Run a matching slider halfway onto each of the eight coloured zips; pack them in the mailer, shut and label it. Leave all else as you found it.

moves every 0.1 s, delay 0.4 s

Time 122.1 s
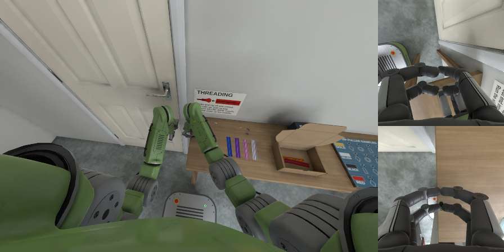C557 R504681353500600503599500489000t518493630i518507630m482509631r482491631e533624280 L473669353504597526529474592000t500499646i518489608m482489609r482512609e455634266

B470464500
B465458500
B461453501
L500500500 B460452501
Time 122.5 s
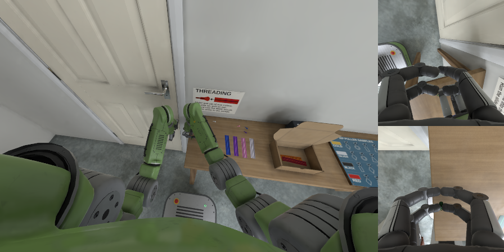C557 R505681351501600502599499489000t518493630i518507630m482509631r482491631e535624277 L474669352504597525529475592000t500499646i518489608m482489609r482512609e457634264

B460453500
B463455500
B467459500
B471466500
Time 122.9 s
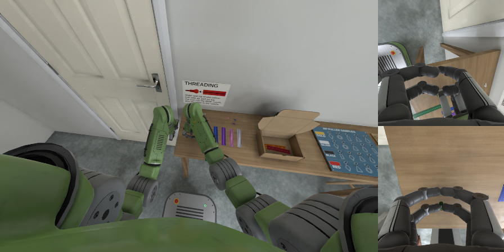C557 R504681352500600503599500489000t518493630i518507630m482509631r482491631e533624280 L473668353504597526529474592000t500499646i518489608m482489609r482512609e454634266

B477474500
B485483500
B494492500
hold
